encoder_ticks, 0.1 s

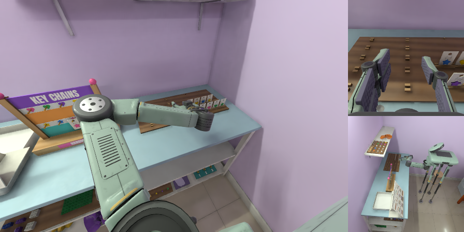R joints -21 105 96 129 148 101 71, 730 -250 152, 94 1 -34, 1 -100 0, 53. Torso joints 608. Base. Head -21 42. Camera 234 -30 545, 70 -26 -66, -35 -94 0
1806,3245,3140,3519,3734,3192,2853,53,608,0,0,2048,1812,2521

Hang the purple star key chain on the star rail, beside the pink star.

1925,3269,3172,3429,3697,3185,2829,53,609,0,0,2048,1813,2520
